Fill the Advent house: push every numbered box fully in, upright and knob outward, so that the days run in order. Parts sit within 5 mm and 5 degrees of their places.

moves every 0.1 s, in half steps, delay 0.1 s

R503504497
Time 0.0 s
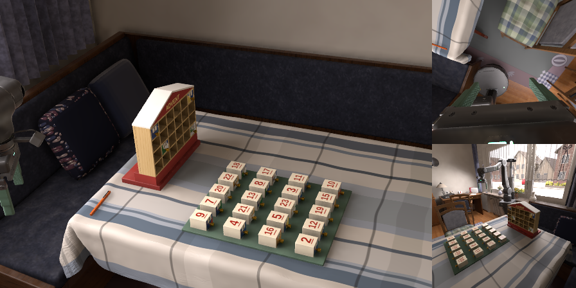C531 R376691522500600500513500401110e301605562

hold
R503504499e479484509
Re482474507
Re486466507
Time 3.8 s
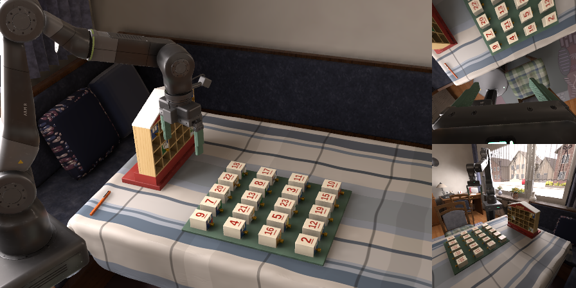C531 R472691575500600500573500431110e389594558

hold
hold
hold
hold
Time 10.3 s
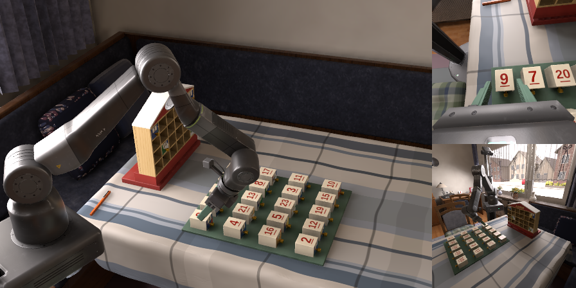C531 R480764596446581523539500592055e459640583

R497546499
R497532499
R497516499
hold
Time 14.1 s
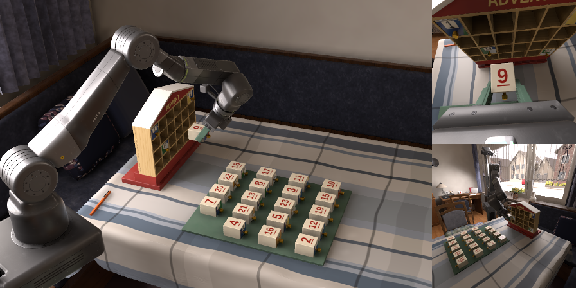C531 R477736665446581523539500592045e441637614

R487500505
R494500501
hold
hold
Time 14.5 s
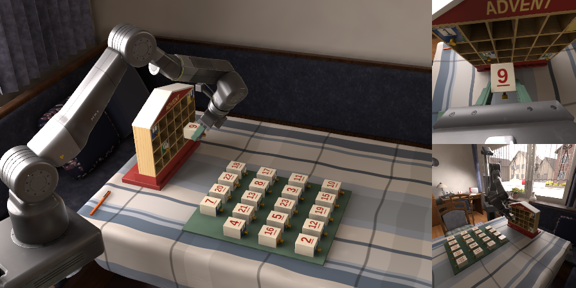C531 R474736667446581523540500592045e439636615

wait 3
R485502506
R473506514501498497500
R467508520
R467508520
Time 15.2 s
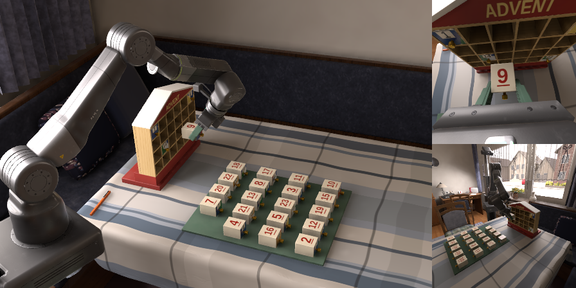C531 R472737668447582523539500592045e437635616

R473506517
R478504514500498500500
hold
R496502500
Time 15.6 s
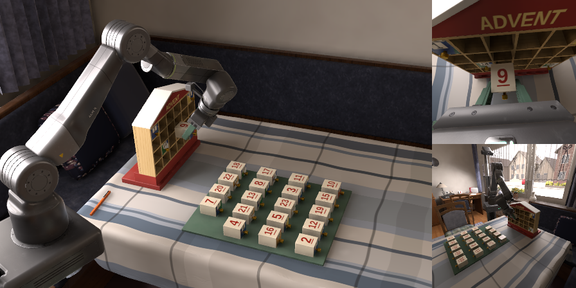C531 R466738672447582522538500592045e434634618

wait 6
R499502498
hold
hold
R499500498
R497500499
R487500505
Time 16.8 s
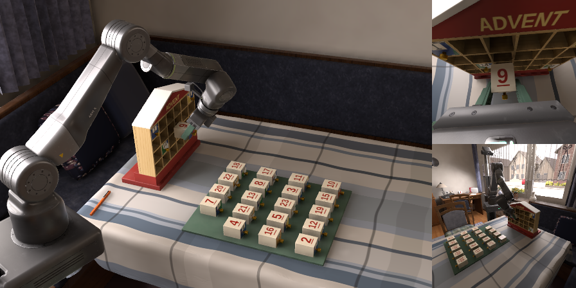C531 R466738672447582522538500593045e434634618

R475500509501500502500
R472500511
R476502510
R487502505
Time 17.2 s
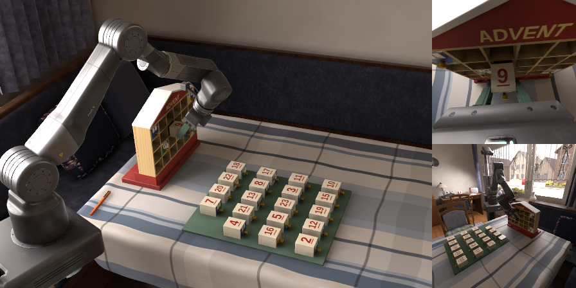C531 R461738674446581522538500593045e432633619

R496500500
hold
hold
R488500502
R475500509
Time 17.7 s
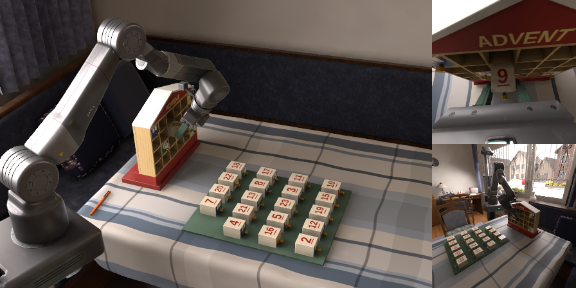C531 R460739675446581522538500593045e432633620

R472500511
R475500509500500500510
R487500505500500500508
R494502501
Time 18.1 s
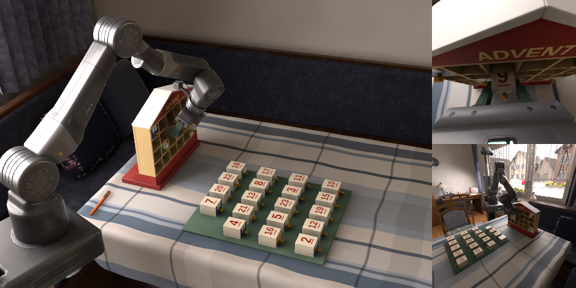C531 R455738677447582522538500593045e429631620

R497502499
hold
hold
R503500496
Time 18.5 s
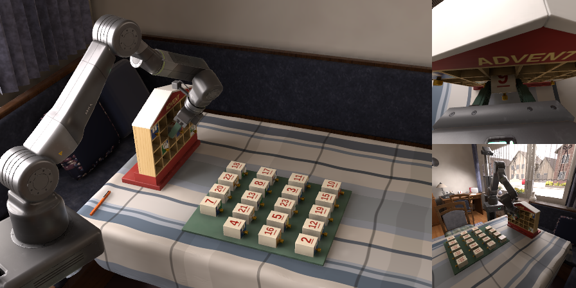C531 R455738677446581522538500593053e429631621

R514500493500502500500
R527498486
R530498484500502500500
R525500487500502500500
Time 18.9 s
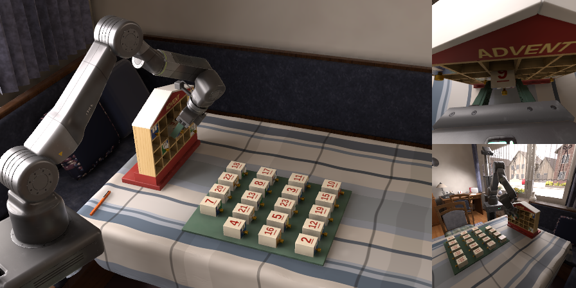C531 R458738676447581523539500592053e430632620

R514500493
hold
hold
R497500499500500500496
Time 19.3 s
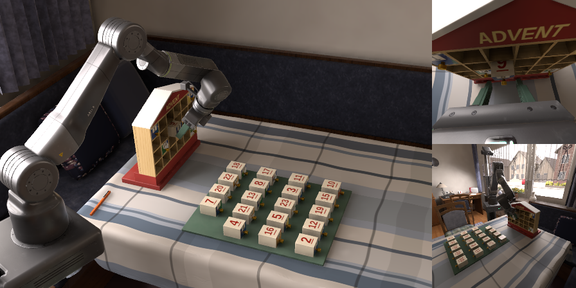C531 R462738674447581523540500592053e432633619

hold
hold
hold
R499502498500500500496
hold
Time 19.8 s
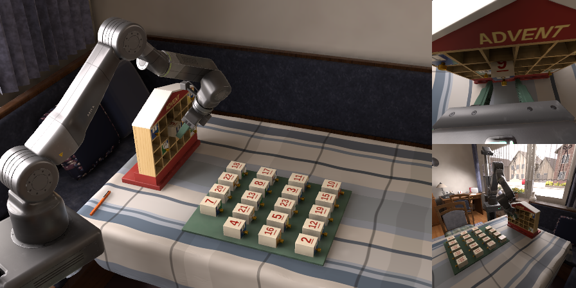C531 R462738674447581523540500592049e432633619

R499500498500500500496
R497500499
R497500499500500500496
hold
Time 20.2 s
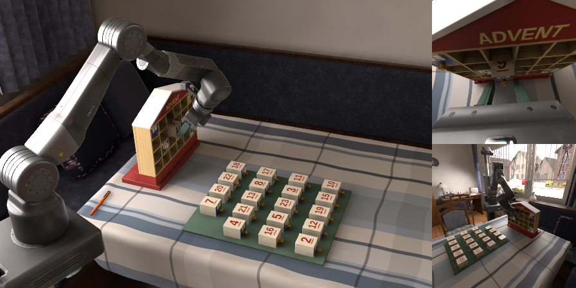C531 R462738674447581523540500592041e432633619

R499502498500500500496
hold
R499500498500500500496
hold
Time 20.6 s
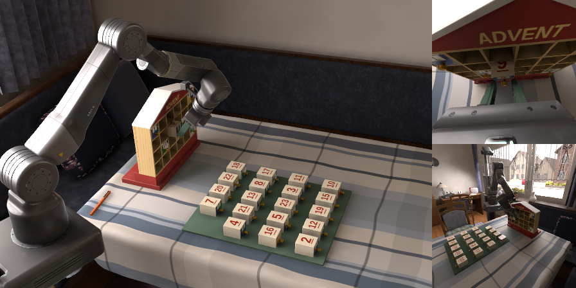C531 R461738674446581523540500592033e432633619

R499500498500500500496
hold
R497502499502500499496
hold
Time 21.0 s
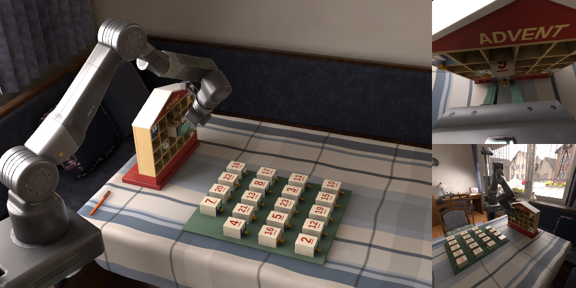C531 R462738674446581523540500592025e432633619

R497500499500500500500
R487500505
R473502510
R468502512
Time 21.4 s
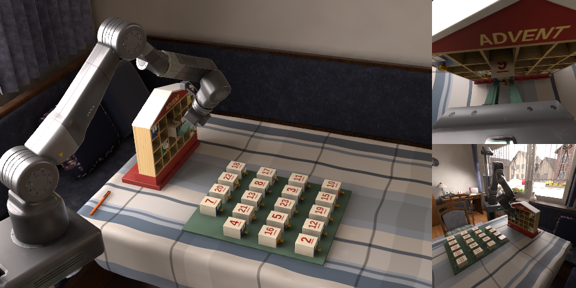C531 R461738674446581523540500592021e432632619

R468502512
R473502510
R479500507
R488500504
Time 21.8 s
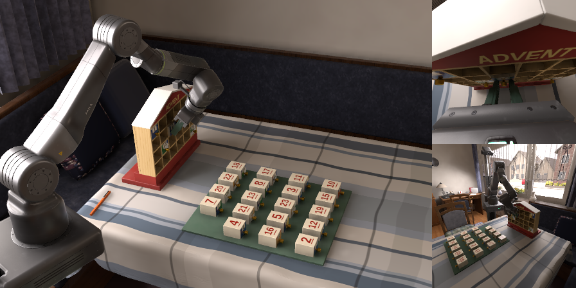C531 R455738677447581523540500592021e429631620

hold
hold
R516502492500500500534
R537502480
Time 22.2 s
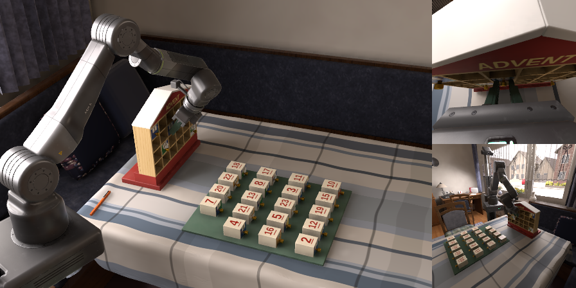C531 R454738677447581523540500592021e428630620

R555504459
R562508438
R559512419
R550514410
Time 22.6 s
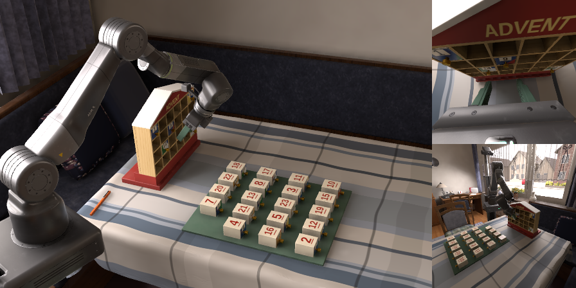C531 R463738671447581523540500592054e434633617

R542516405
R536516402
R533516401
R533516401
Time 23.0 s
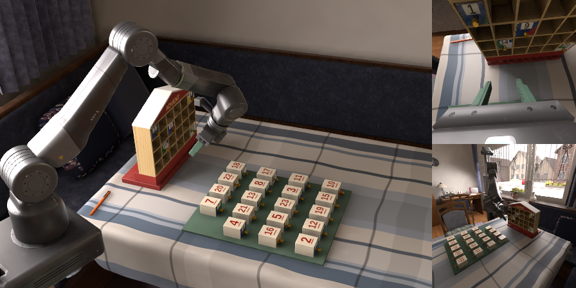C531 R474741652446581523540500592055e442633607

R534520403
R533522403
R529530410
R525538419
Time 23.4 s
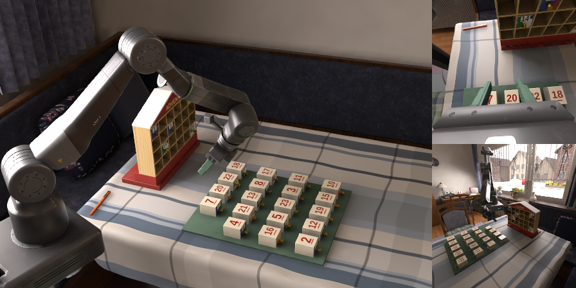C531 R482746627446581523540500592055e449634597

R518548441
R512552459
R505546479
R501534493499502498500
